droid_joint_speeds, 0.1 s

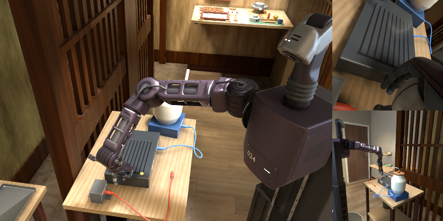R joints 75 55 -120 78 -96 75 -5, 401 -400 91, 16 6 -99, -83 -53 -17, 24, tips 12 21 104, 20 57 105, 6 57 105, -9 34 56, -18 33 49. Torso joints 830. Base. Camera 617 392 980, -38 -73 -57, -89 45 2

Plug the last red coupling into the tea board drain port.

[0.03, 0.08, 0.00, 0.17, -0.04, 0.00, 0.27, 0.70, 0.000, 0.000, 0.000, 0.000, 0.000, 0.000, 0.000, 0.000, 0.000, 0.000, 0.000, 0.000, 0.000, 0.000, 0.000, 0.000, 0.000, 0.000, 0.00]
